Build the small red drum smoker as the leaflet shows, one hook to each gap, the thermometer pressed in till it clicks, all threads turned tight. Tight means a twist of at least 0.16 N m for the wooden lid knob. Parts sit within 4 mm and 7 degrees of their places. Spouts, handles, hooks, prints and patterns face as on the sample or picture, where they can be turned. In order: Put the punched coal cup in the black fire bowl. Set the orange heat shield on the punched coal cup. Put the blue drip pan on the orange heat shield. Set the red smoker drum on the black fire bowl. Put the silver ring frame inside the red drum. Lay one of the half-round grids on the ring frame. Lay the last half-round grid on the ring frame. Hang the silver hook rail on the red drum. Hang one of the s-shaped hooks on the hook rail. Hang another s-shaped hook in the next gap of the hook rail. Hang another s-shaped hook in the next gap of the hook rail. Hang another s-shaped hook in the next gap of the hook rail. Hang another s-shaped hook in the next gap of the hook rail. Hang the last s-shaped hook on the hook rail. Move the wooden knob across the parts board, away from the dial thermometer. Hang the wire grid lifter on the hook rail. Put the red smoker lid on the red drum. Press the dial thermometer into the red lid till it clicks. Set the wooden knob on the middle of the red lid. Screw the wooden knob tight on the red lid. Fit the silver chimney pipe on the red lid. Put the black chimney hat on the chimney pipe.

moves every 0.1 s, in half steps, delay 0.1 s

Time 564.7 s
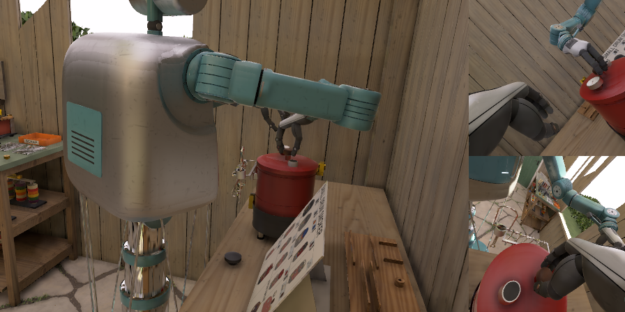C517 R552579541500600499430500571030t515524624i521568626m504570626e573530456 L551570597543587475425550543021t515471625i521436625m504435625e451556591

Rt500496500
hold
R500500500m501500499
hold
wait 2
R500490500 L489504508500492503500t500505500i500495500m500495500
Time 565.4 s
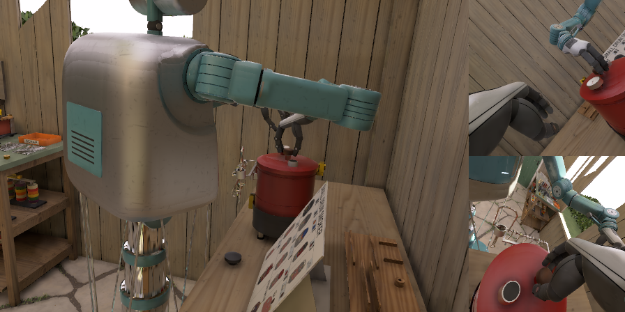C517 R552579541500600499430500571040t515519624i521574626m504574625e573530456 L551570597543587475425550543021t515471625i521436625m504435625e451556591

R500478500 L473508518499484507500t500510500i500489500m500490500
R500468500 L456512529499476510500t500515500i500484500m500485500
R501464499500498500500t500503500i500496499m500498500 L447514535497472511500t500515500i500485500m500486500
R511462489500496500500t501503500i500497499m499500500 L443516539497468514500
R523464478500494500500t501507499i500495499m500498500 L440518542497466514500
